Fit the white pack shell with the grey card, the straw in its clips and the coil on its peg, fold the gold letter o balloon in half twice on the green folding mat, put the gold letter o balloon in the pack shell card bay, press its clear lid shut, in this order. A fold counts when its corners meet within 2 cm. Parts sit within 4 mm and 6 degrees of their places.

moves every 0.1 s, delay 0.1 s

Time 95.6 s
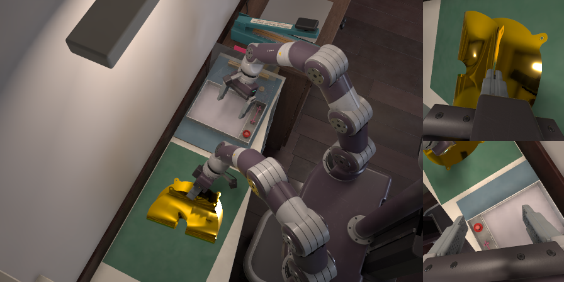C565 R514806424465587465430500572094e575715404 L480837356447575460526559576001e536745341

Re499500501 L507509519503500499500e500508515
L506508516e501508511
L504506511502500500500e501508507
L502503506e500504504
L502501502e500502502
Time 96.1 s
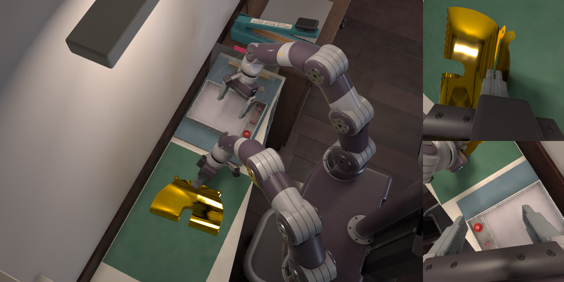C565 R514806424465587465430500571094e575715405 L483842365448576462526556578001e536748346

L501500500e500501501
Le500500500
hold
hold
hold
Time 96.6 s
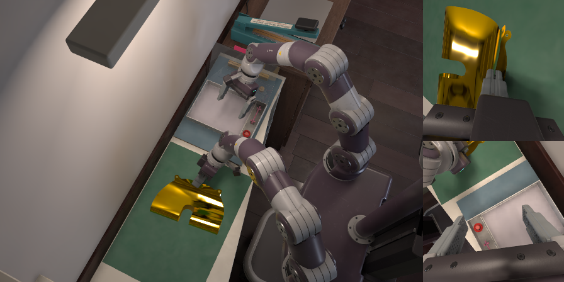C565 R514806424465587465430500571094e575715405 L483843366448577463526556578001e536749346

hold
hold
hold
hold
hold
